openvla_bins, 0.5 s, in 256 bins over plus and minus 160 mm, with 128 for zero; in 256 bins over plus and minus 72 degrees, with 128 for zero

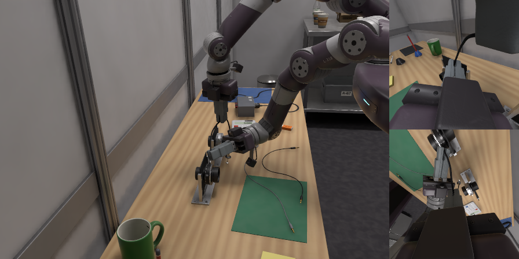R 83 -37 1052, 10 86 50, -83 -20 51, 3. L 54 74 1025, -84 35 -41, -45 -5 89, 6. Base. Camera 632, -5 -90 -43

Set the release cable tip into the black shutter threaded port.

126 128 127 128 128 128 0 126 128 127 128 128 128 0 128 128 128
